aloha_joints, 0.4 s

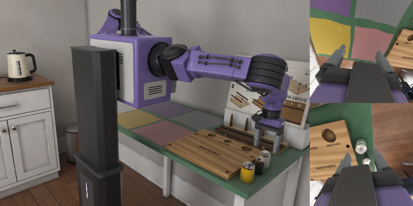R joints 121 86 36 110 -73 -80 46, 406 -434 99, -1 0 -100, 2 -100 0, 68. L joints 133 40 41 122 -51 -70 82, 419 171 212, 0 0 -100, 1 -100 0, 94. Torso joints 824. Base. Camera -561 -871 567, 62 72 -29, 76 -65 1
[2.315, 0.700, 0.708, 2.131, -0.891, -1.218, 1.434, 1.00, 2.109, 1.493, 0.628, 1.918, -1.273, -1.403, 0.807, 0.72, 0.824, 0.000, 0.000, 0.000]

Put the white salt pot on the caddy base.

[2.315, 0.700, 0.709, 2.130, -0.891, -1.218, 1.434, 1.00, 2.009, 1.400, 0.580, 1.851, -1.332, -1.188, 0.746, 0.71, 0.824, 0.000, 0.000, 0.000]
